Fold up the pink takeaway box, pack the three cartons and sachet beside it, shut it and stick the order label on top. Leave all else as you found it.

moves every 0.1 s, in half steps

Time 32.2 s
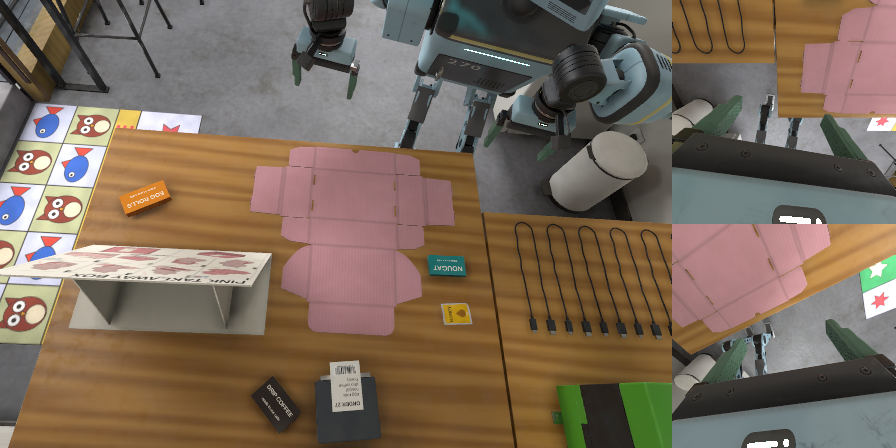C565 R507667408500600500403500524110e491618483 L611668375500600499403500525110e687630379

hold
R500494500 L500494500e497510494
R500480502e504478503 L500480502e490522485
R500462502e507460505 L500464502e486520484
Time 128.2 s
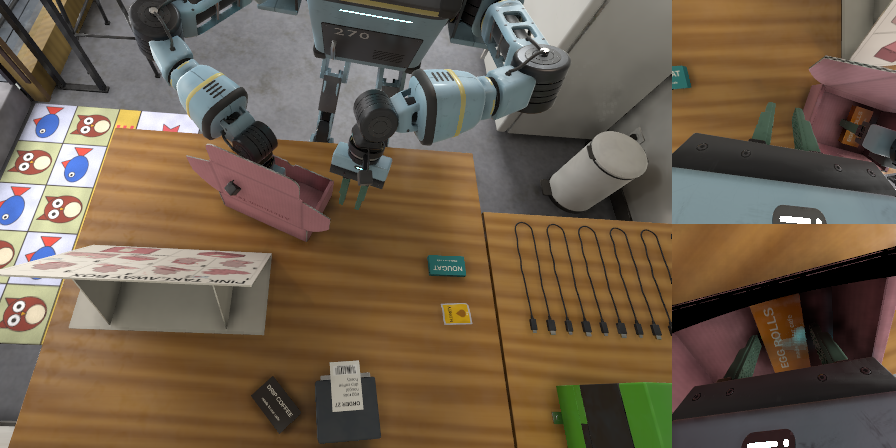C565 R471723369500600500409500541069e419648422 L522686347489594468405500532025e603628385

hold
R500500500
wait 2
R500468500 L531504492500488500500
R499436504 L565506483502476500500
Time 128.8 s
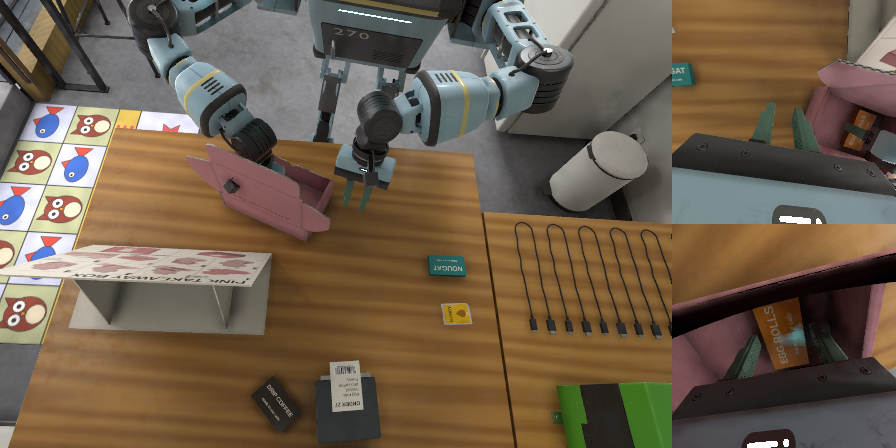C565 R471718369500600500409500541069e419647423 L526686345491594467403500526025e604628385

R503410510 L594508477502466502500
R503400521e488448516 L613510471502460502500
R503402539 L621510468502456500500
R507412555 L621510468502452500500
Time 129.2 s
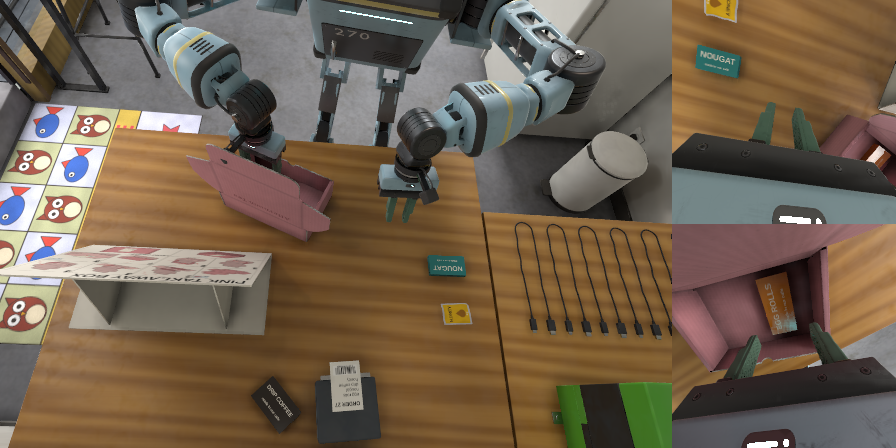C565 R472697376500600499409500540069e416637427 L551688339500594467400498495025e620629387

R509422556 L620510466502450500500e562502519
R508436545 L620512466504450501500e556500520
R507464525 L620510464504450503500
R503488508 L620510464502448500500
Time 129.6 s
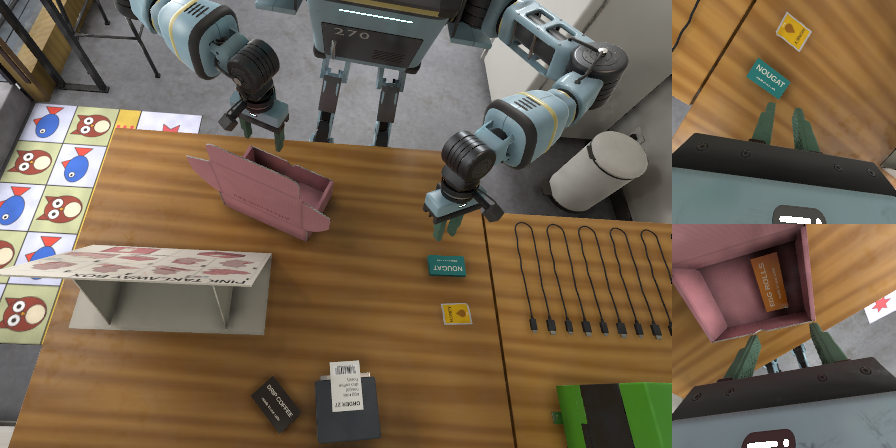C565 R473686384500600499409500540069e413631432 L578691331511595471410497457025e633630391

L622512464502446500500
L620510464502446500500
L622510466504448501500
L621510468502450500500e519506509
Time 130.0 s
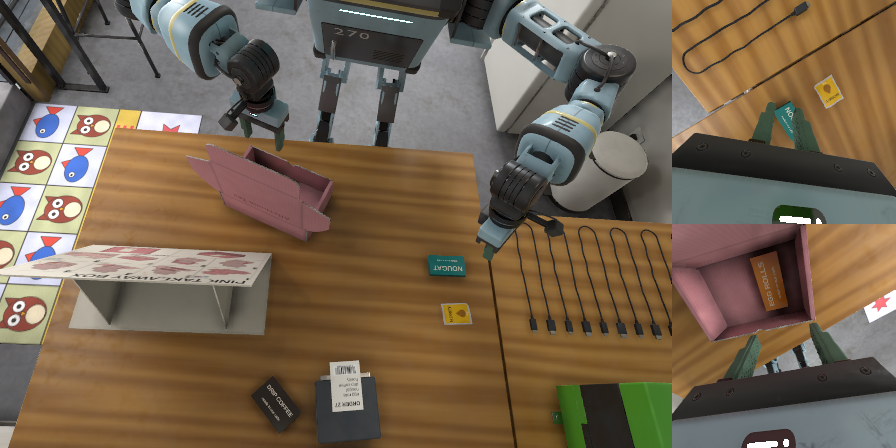C565 R473686384500600500409500540069e413631432 L605693323520596480435498424025e641634394

L621508468502450500500
L621506468502452500500
L623510470502456500500
L619508472500458500500
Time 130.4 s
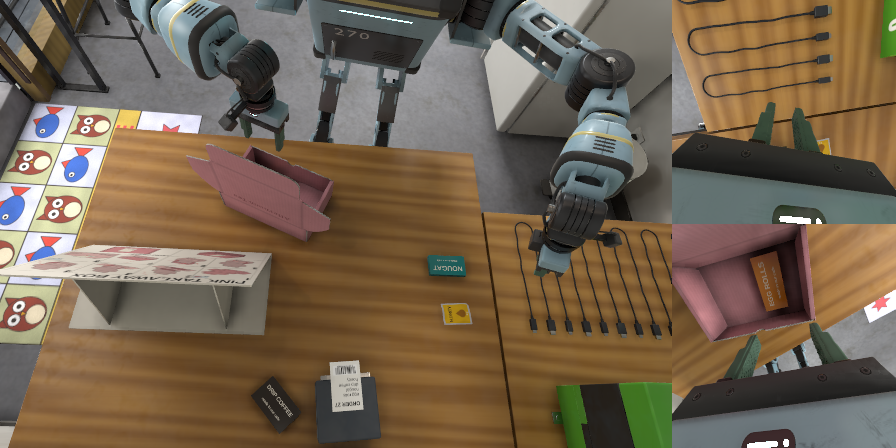C565 R473686384500600500409500540069e413631432 L632695315524597490466499406025e643637394

L608506476500464500500
L587504482502472498500
L550502491500484498500
L513502496
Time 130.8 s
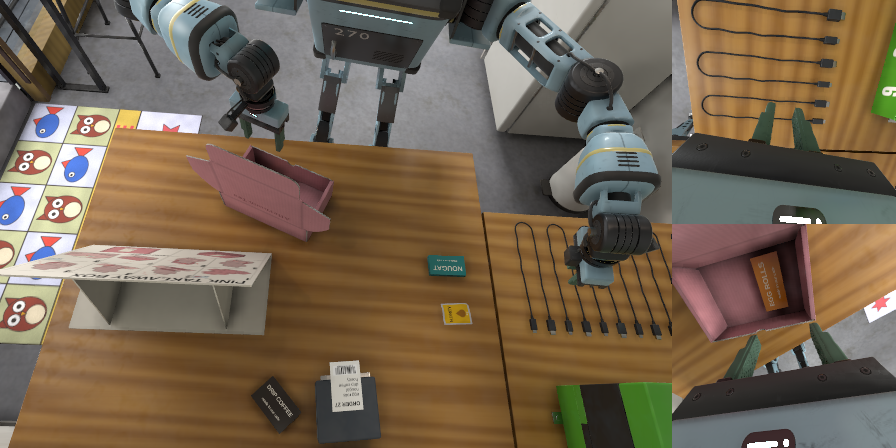C565 R473686384500600500409500540069e413631432 L647696312525597496483500401025e639640392

L500500498
hold
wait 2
L498498498
hold
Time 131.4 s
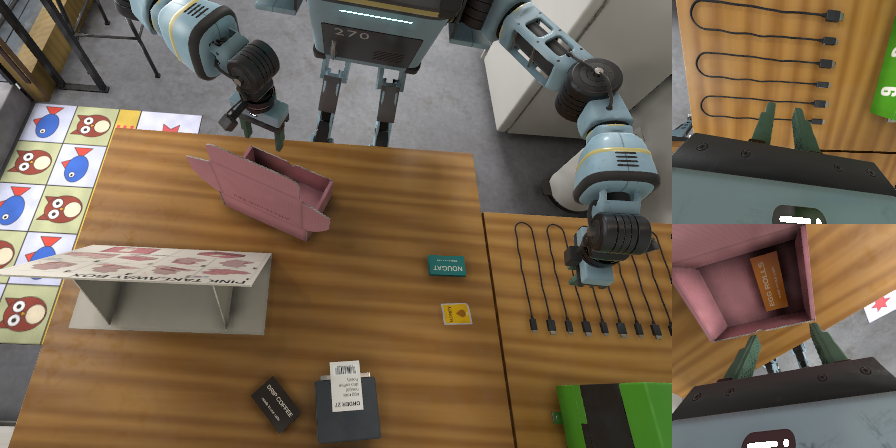C565 R473686384500600500409500540069e413631431 L647696312526597495483500401025e639640392

hold
hold
B501500497
B505499488
B512498476
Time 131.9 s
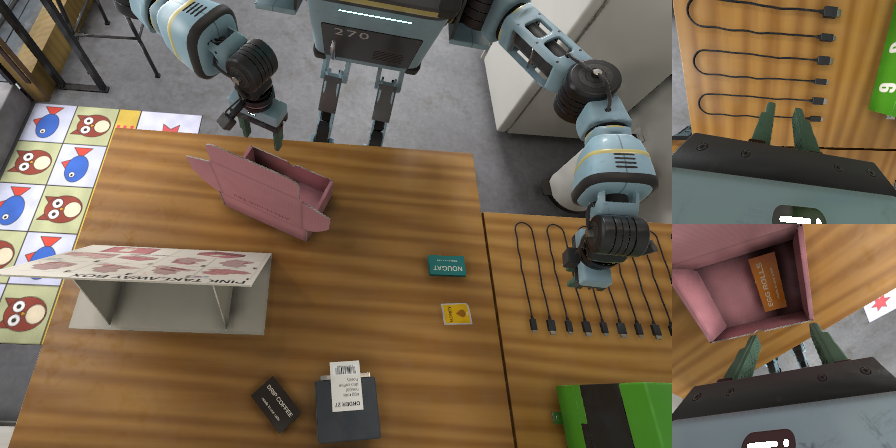C565 R472686385500600500409500542069e412631433 L644696310525597495481499402025e637640389

B518497464
B523495453
R498502498 B527494443
B530494435
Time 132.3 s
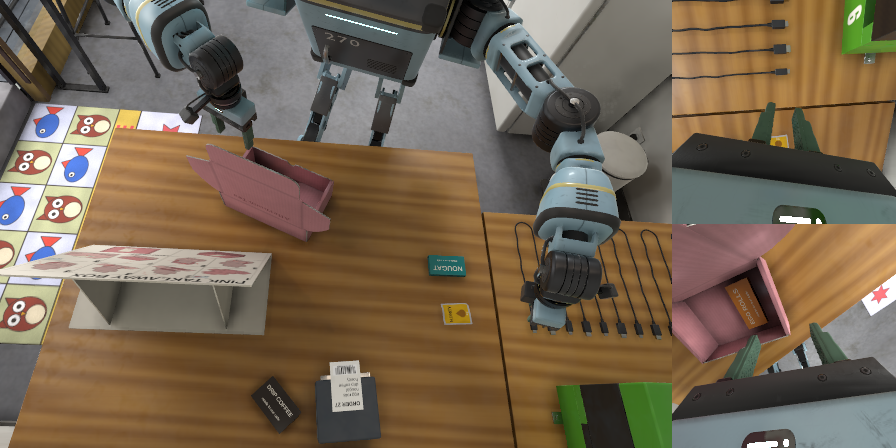C565 R454686386500600500416500554069e401631442 L614696288524597491468500405025e618640368

B533493430
B534492427
B535492425
B534492426
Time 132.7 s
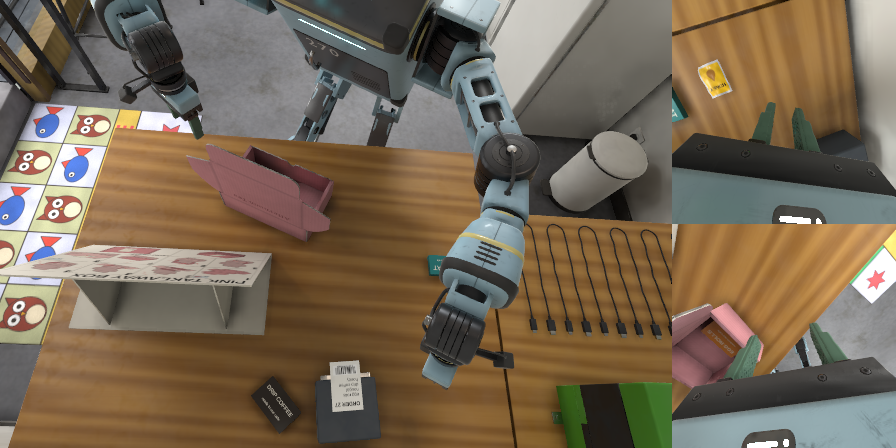C565 R426686394500600500430500571069e387631460 L560696262522597486447500415025e582640340

B533492430
B531493436
B527494442
B522495451
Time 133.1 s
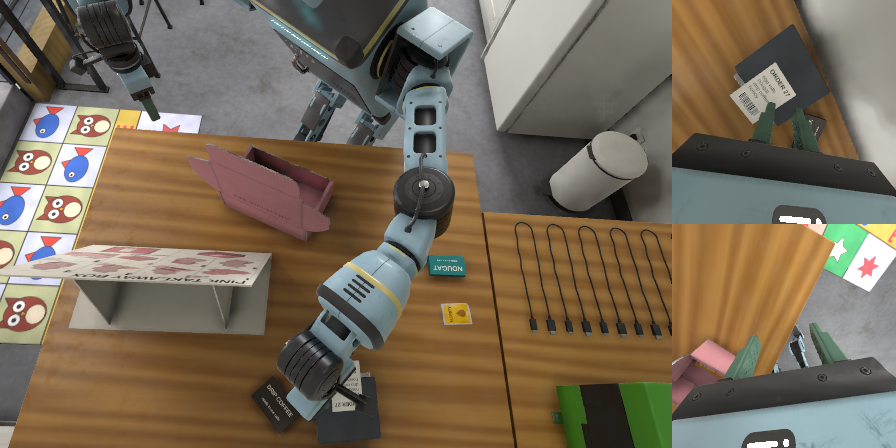C565 R402686406500600500446500584069e378631479 L508696250519597482431500427025e544640322

B518497462
B512498474
B506499486
hold
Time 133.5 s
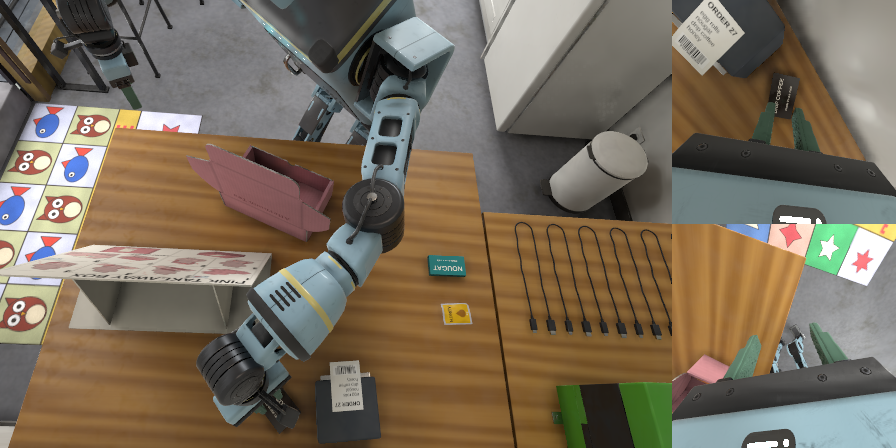C565 R393686413500600500453500589069e376631488 L484696248517596480425500434025e527640317

hold
hold
hold
hold
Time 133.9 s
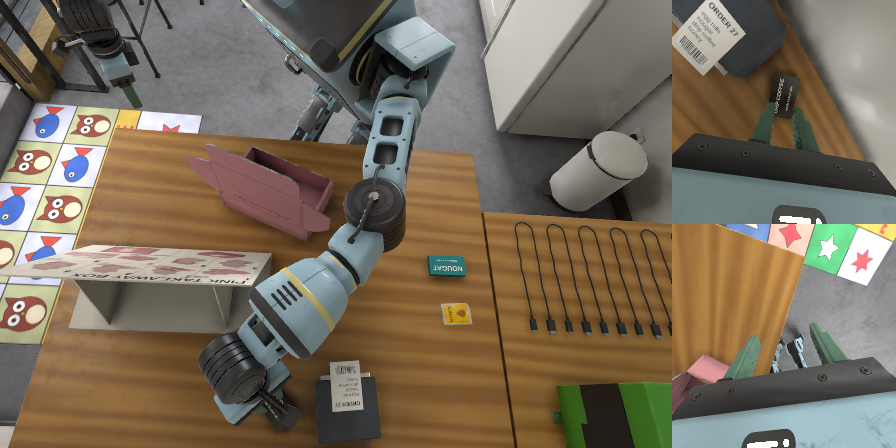C565 R394686413500600500453500588069e376631488 L485696249517597480425500433025e528640317

hold
hold
L503522505500500500540
L505544507500500500540
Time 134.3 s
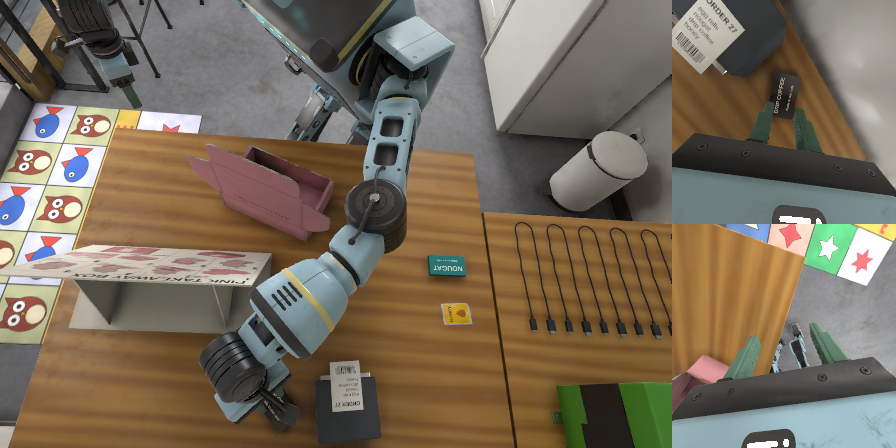C565 R394686413500600500453500588069e376631488 L485699249517597480425500434036e529641316

L508556501500500500540
L506554497502500500540
L504534499500500500528
L500510500
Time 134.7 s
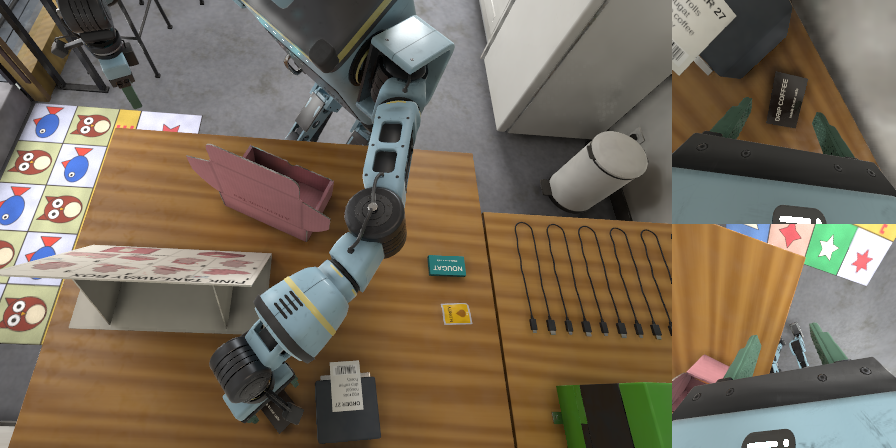C565 R394686413500600500453500588069e376631488 L486708249517597480425500434086e529646316

hold
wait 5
L502500500
hold
hold
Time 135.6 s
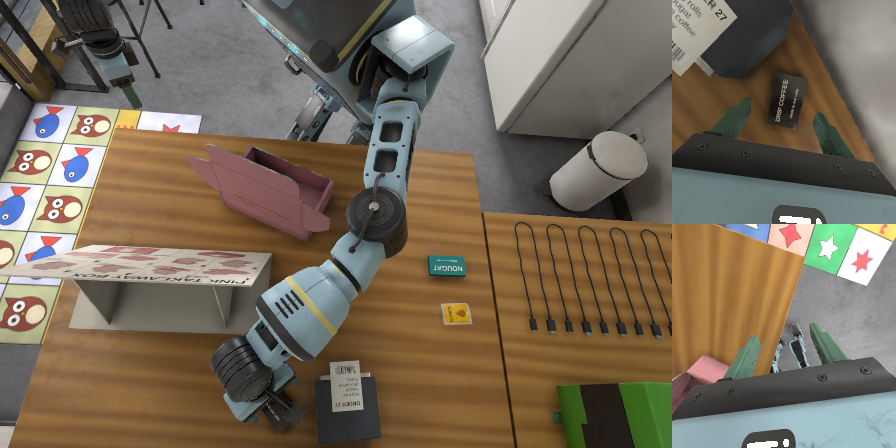C565 R394686413500600500453500588069e376631488 L487708249517597480425500434086e530646316

hold
L499532496
L499562492500498500497
L499570492
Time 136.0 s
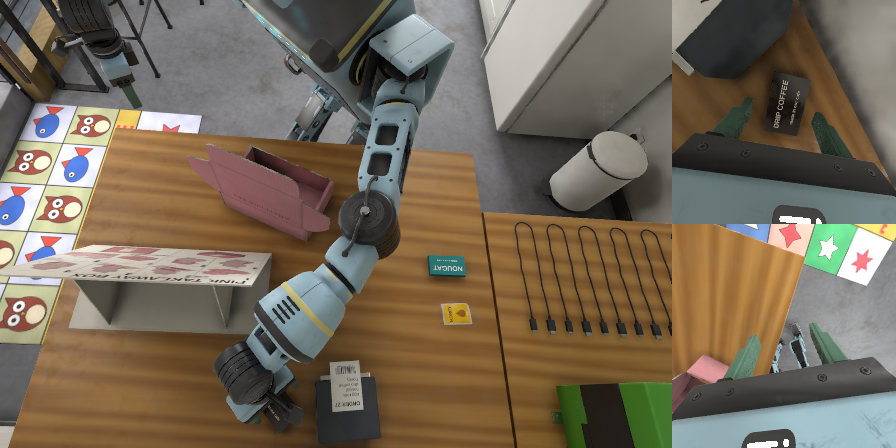C565 R394686413500600500453500588069e376631488 L487717248517597481426500433083e527650316

L499558492500500500497
L499532496
L498510498500500500497
hold
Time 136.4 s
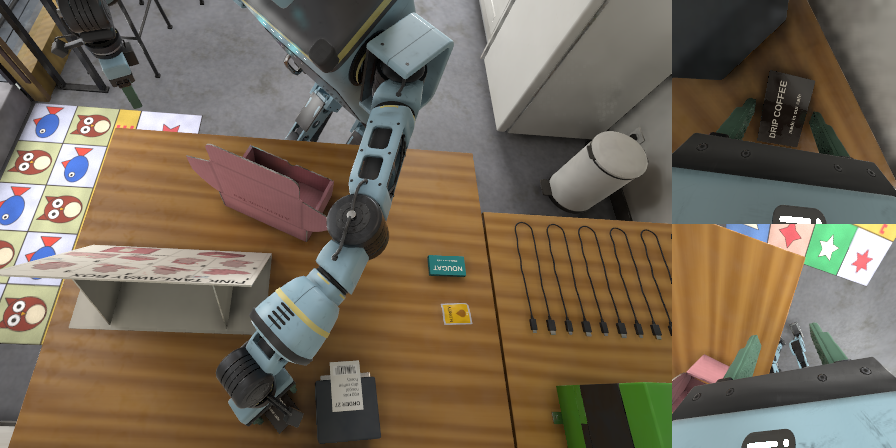C565 R394686413500600500453500588069e376631488 L486723247517597481426500433077e523655317

L502500500500500500497
hold
L500500500500500500497
L500500500
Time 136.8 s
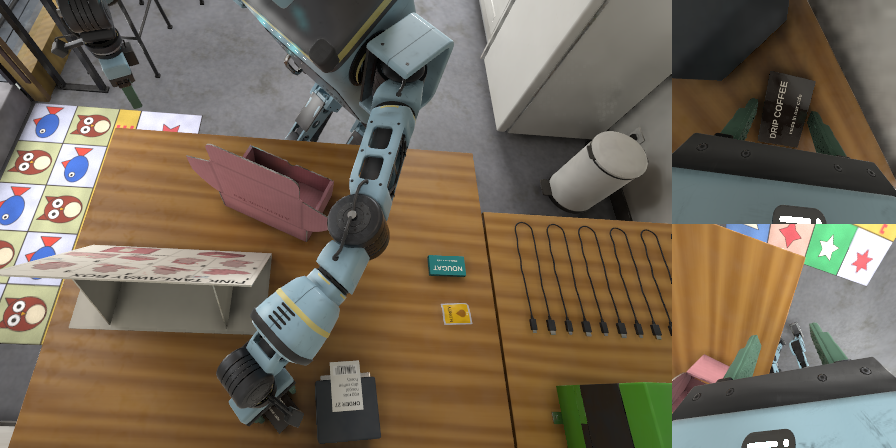C565 R394686413500600500453500588069e376631488 L486723247517597481426500433071e523655317

L500500500500500500497
hold
L500500500500500500497
hold
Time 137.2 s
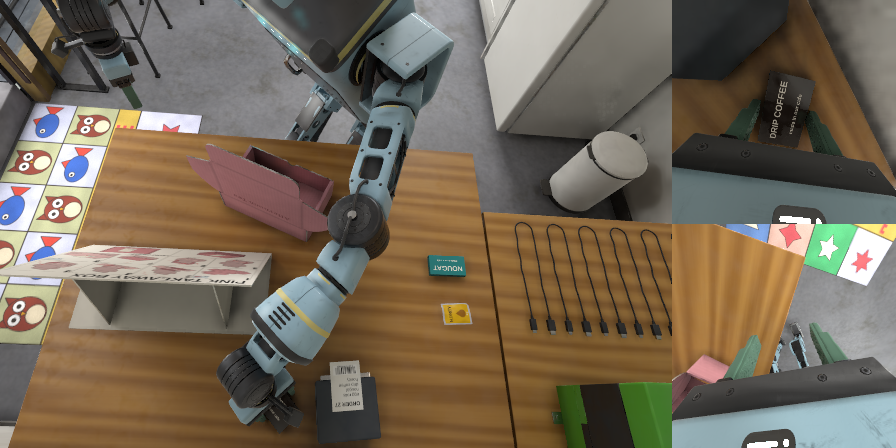C565 R394686413500600500453500588069e376631488 L486723247517597481426500433065e523655317

L500500500500500500497
hold
L500500500500500500497
hold
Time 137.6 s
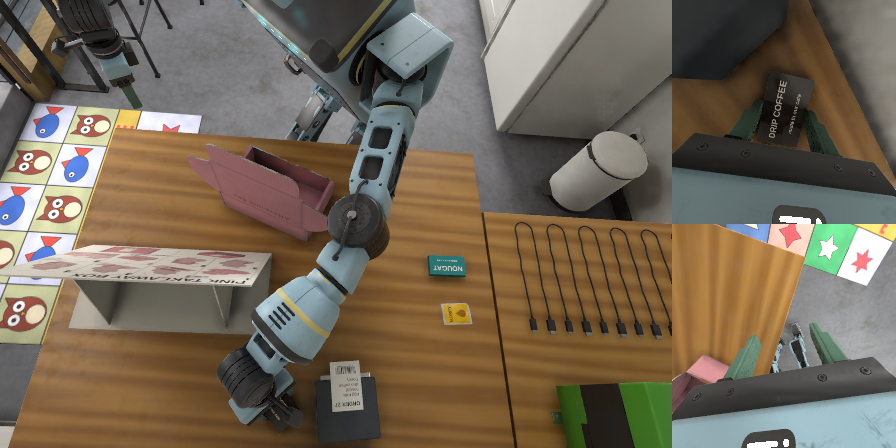C565 R394686413500600500453500588069e376631488 L486723247517597481426500433058e523655317

L500500500500500500497
hold
L500500500500500500497
hold
L500500500500500500497
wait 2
L500470502
L498438502
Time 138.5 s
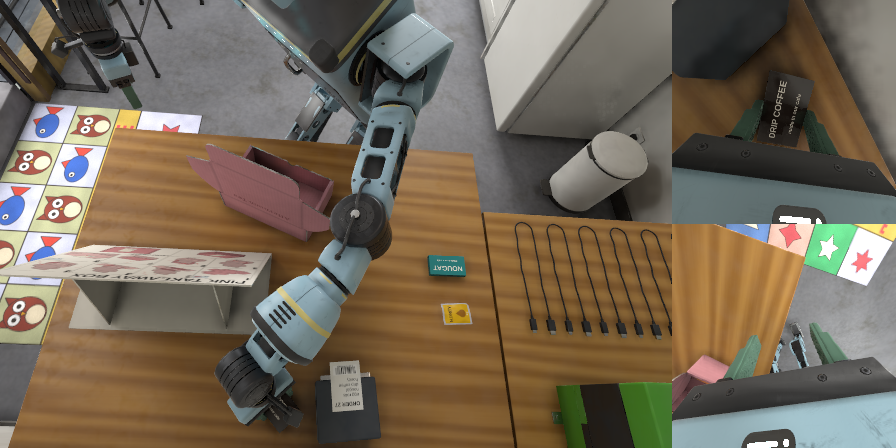C565 R394686413500600500453500588069e376631488 L486718247517597481426500433057e524653317

L502412500
L502402500
L498404500
L491420505
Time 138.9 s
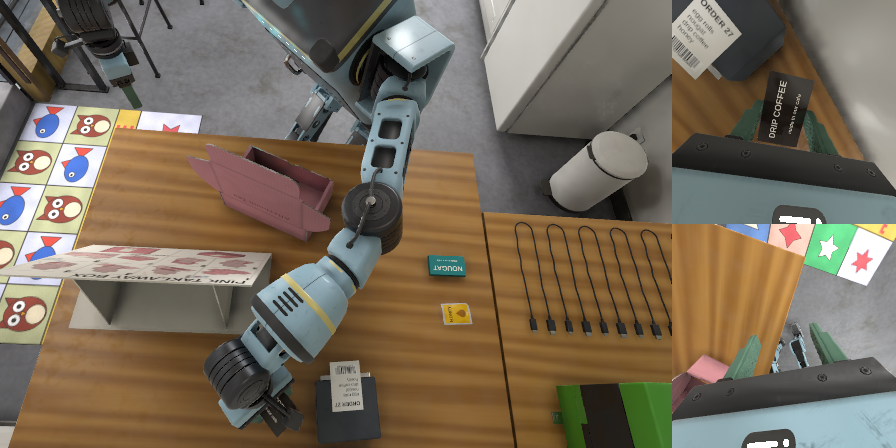C565 R394686413500600500453500588069e376631488 L486698247517597481426500433057e527643316

L493454505
L498486502
hold
hold
B499500501
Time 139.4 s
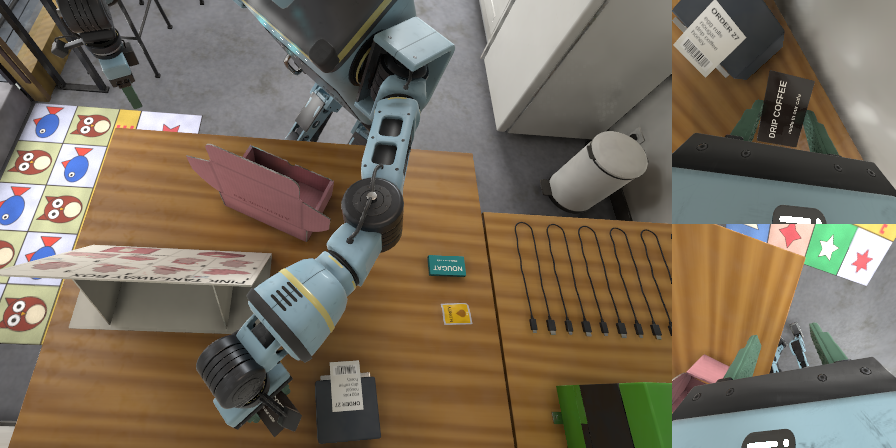C565 R394686413500600500453500588069e376631488 L486694248517597481426500433057e527640317

B493499509
B483498524
B471497540
B461496553
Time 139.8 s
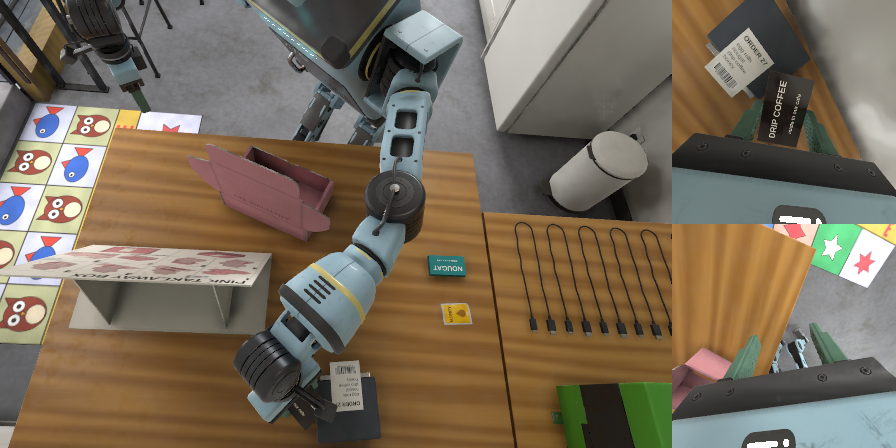C565 R401686410500600500447500585069e379631484 L504695251519597482430501428057e541640323

B455495561
B452494566
B452494566
B456494561
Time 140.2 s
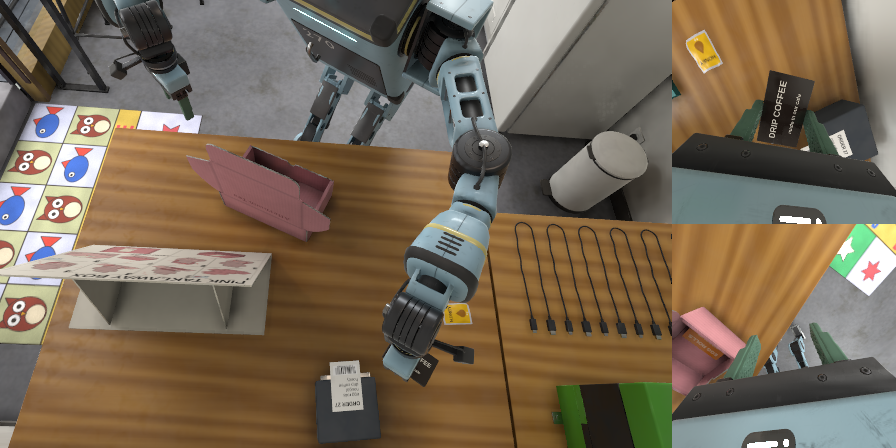C565 R425686405500600500432500573069e389631473 L558694270522597486446500416057e579640348

B463495551
B473497538
B484499522
hold
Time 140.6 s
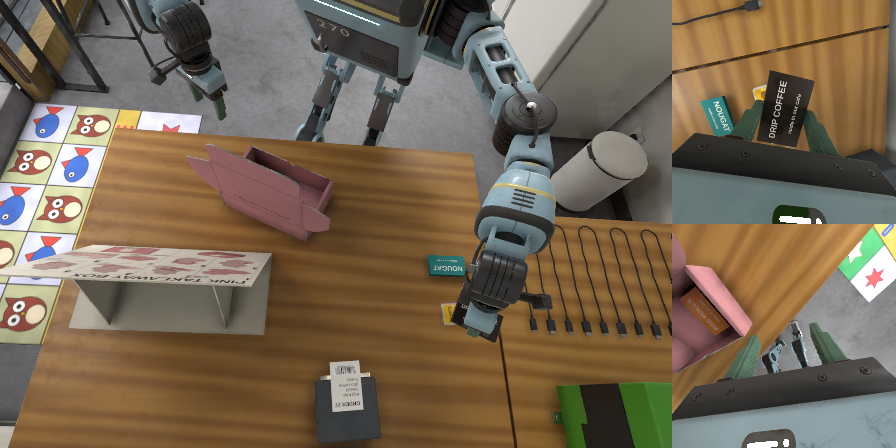C565 R441686406500600500423500564069e396631468 L588694288523597488457500410057e600640367

hold
hold
hold
hold
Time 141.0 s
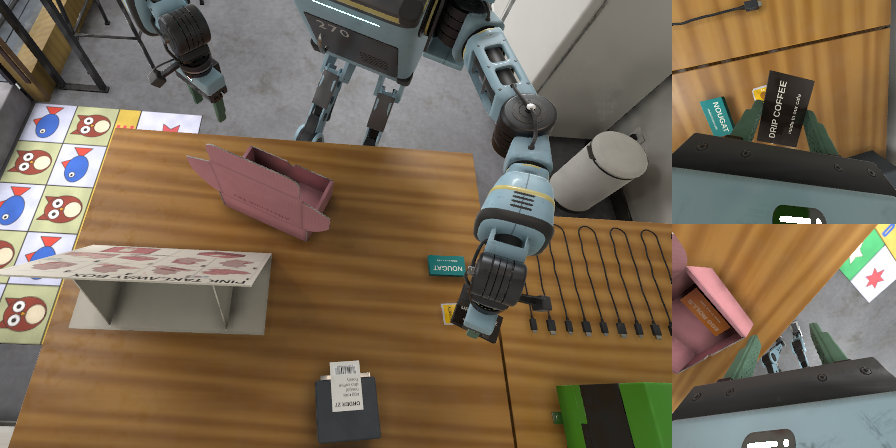C565 R440686405500600500423500564069e395631467 L587694287523597489456500410057e600640366

hold
hold
hold
hold
L477498517500510500500
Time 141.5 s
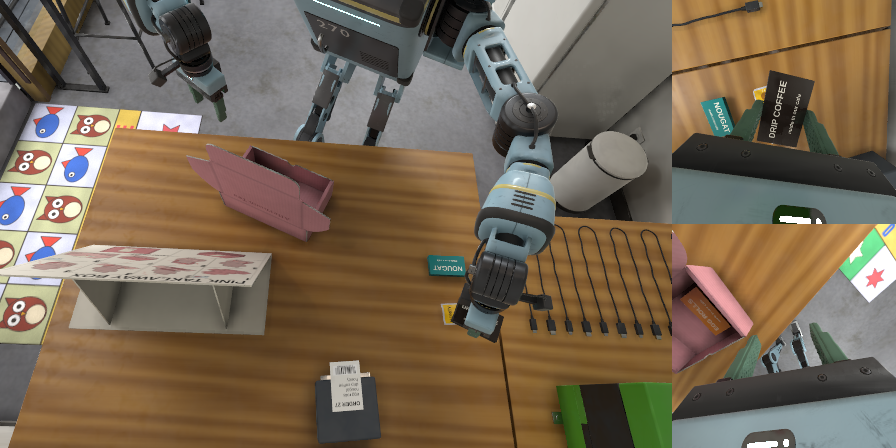C565 R440686405500600500423500564069e396631468 L588694287523597489457500410057e600640366

L453498536502520500500
L432496553504530503500
L416496567504538503500
L411496577502546502500
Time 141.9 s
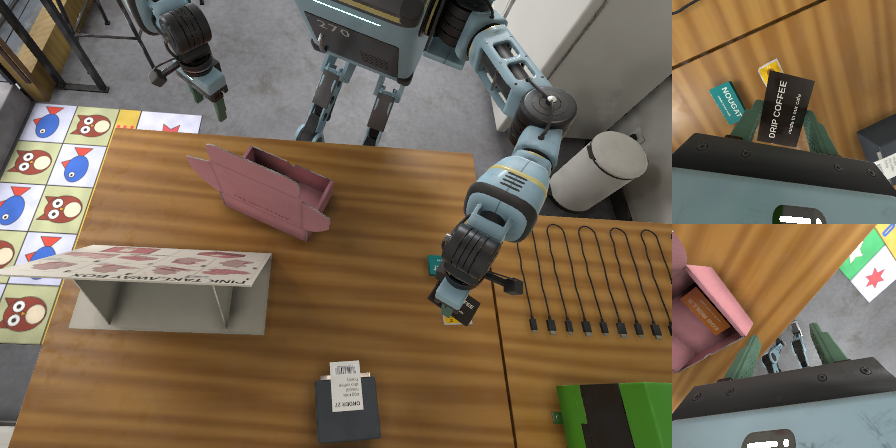C565 R440686405500600500423500564069e396631468 L574693298520597485438501422057e609637369

L410498585501552504500
L411500591501556504500
L414502595501560504500e519490509
L414502595499560504500e511492506
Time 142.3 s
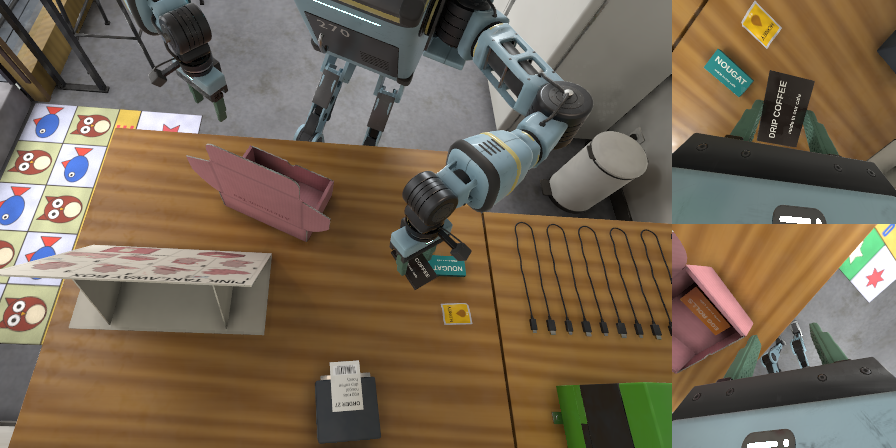C565 R440686405500600500423500564069e396631468 L555693318510597478411499454057e615636371

L412502595499558504500e498496500
L407500590499556504500e481496493
L402496583499552504500e463490489
L397494577498546502500e446490484
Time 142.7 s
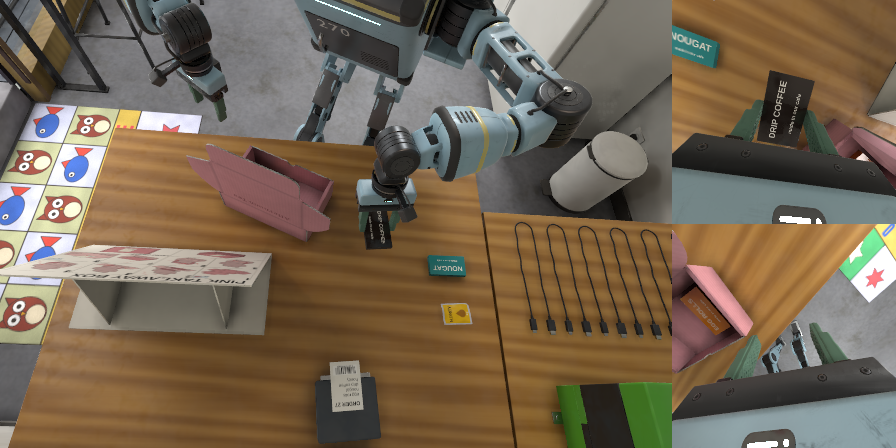C565 R440686405500600500423500564069e396631468 L535693338498597475400497495057e611634370

L394490570498542500500e430490482
L390488564498536498500e411486484
L387490557500532498500e401484488
L387500555500530498500
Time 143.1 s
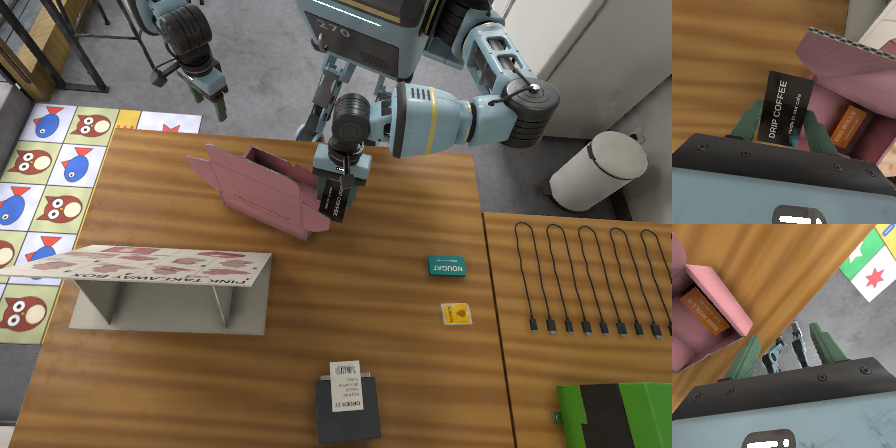C565 R440686405500600500423500564069e396632467 L511691353492597475403498524057e592631367

L388506551498526498500
L410528540500520498500
L438546526500514500500
L470538510
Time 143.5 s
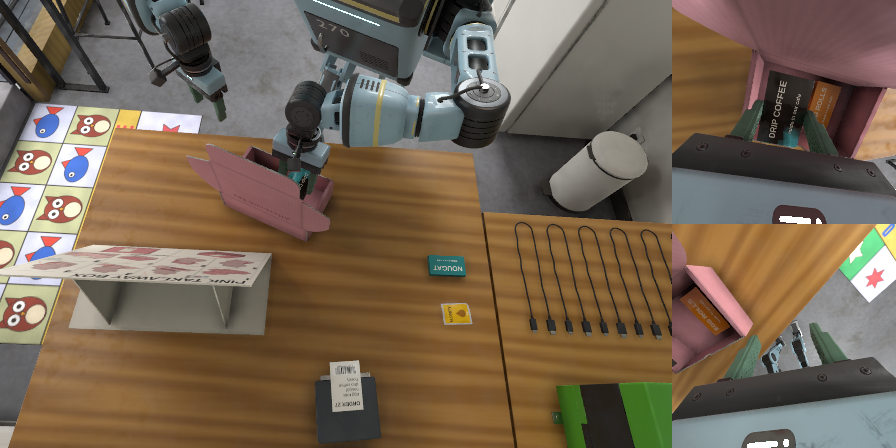C565 R440686405500600500423500564069e396631468 L491697362490597476408500539057e573634367

L492516503
hold
hold
L500534498500502500500
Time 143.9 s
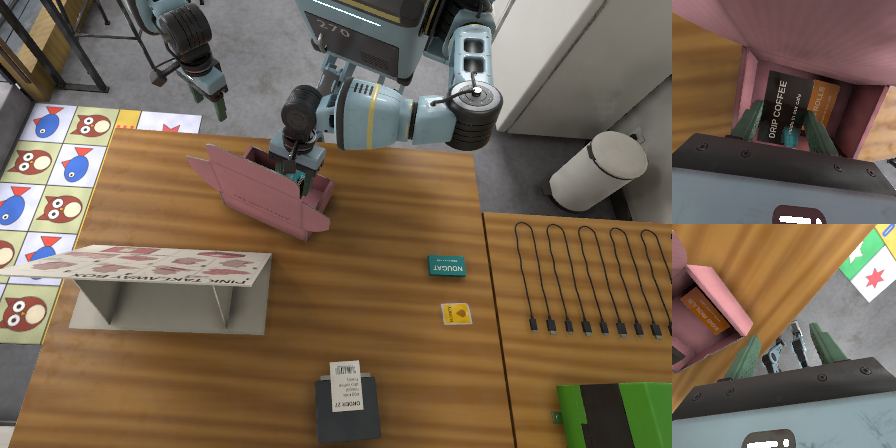C565 R440686405500600500423500564069e396631468 L490699362490597476408500539057e572635367

L500568498
L500580500e486536498
L498574500
L498564500500502500500
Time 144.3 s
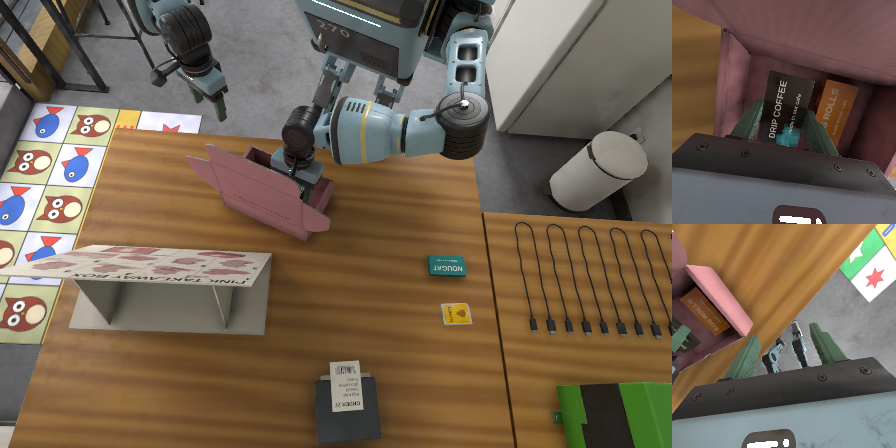C565 R440686405500600500423500564069e396632468 L490714362490597476408500540057e570643366

L498552498500502500515
L500530498
hold
hold
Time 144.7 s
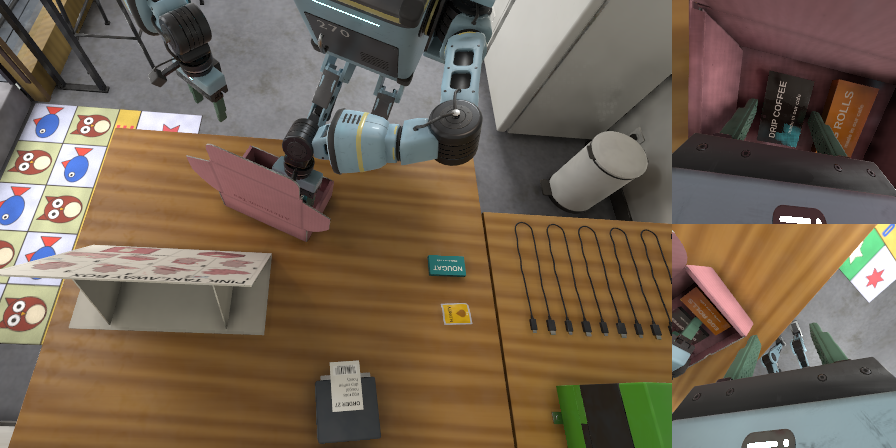C565 R440686405500600500423500564069e396631468 L489722362489597477409500541072e569647366

hold
hold
L497468504500498500506
L493434507500494500500
L487410508500478502500
